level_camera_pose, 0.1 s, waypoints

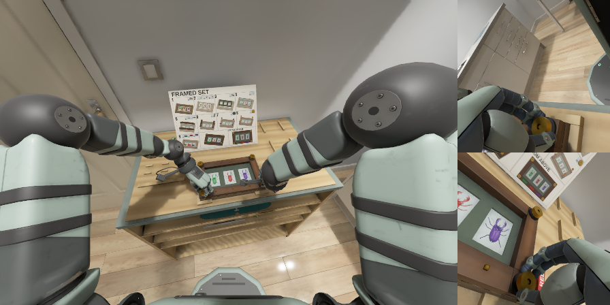R 135 537 331, 0 100 -1, 20 1 98, 16, tips 9 26 104, 21 52 105, 6 55 105, -8 36 47. L -103 539 291, 1 100 -1, -89 1 45, 16, tips 16 -26 104, 20 -55 105, 4 -54 105, -8 -35 49. Base. Head 0 47. Camera 1450, 0 74 68, 100 0 0
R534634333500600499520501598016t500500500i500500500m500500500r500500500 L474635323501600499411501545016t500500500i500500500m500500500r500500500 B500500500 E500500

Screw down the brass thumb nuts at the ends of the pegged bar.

R534634333500600499519501598001t501502500i499498500m500498500r500499501 L474635322500600499422500563001t494477491i498513496m501511495 E500501
